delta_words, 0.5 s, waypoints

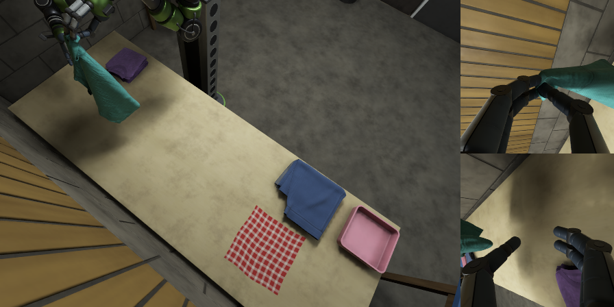R -661 890 766, 15 78 -61, -57 57 59, 50, tips 0 -34 145, 12 32 147, -12 33 146. L -411 517 548, -55 20 -81, 4 98 22, 0, tips 0 10 144, 12 -2 146, -12 -2 147. Base. Camera 1113, 8 93 35, 100 -8 0

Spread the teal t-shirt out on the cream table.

R right 0 tipaway 0 open 1t500499500i500500500m500500500 L right 0t500478488i500518490m500518489 B500500500
